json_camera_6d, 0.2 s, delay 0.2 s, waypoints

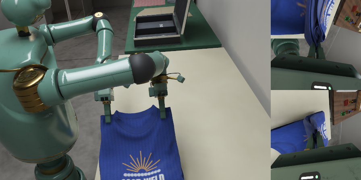R 106 99 1076, 9 99 -9, -5 -8 -100, 8. L -105 116 1086, 9 99 -8, -5 -7 -100, 6. Base. Camera 864, -9 -86 -50
{"right": {"position": [0.106, 0.099, 1.076], "rotation": [0.994, -0.097, -0.041, -0.049, -0.083, -0.995], "gripper": 0.008}, "left": {"position": [-0.105, 0.116, 1.086], "rotation": [0.995, -0.095, -0.042, -0.049, -0.071, -0.996], "gripper": 0.006}, "base": [0.000, 0.000, 0.000]}

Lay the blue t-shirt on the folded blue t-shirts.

{"right": {"position": [0.106, 0.102, 1.095], "rotation": [0.995, -0.094, -0.038, -0.047, -0.096, -0.994], "gripper": 0.008}, "left": {"position": [-0.104, 0.119, 1.105], "rotation": [0.995, -0.094, -0.042, -0.050, -0.085, -0.995], "gripper": 0.003}, "base": [0.000, 0.000, 0.000]}
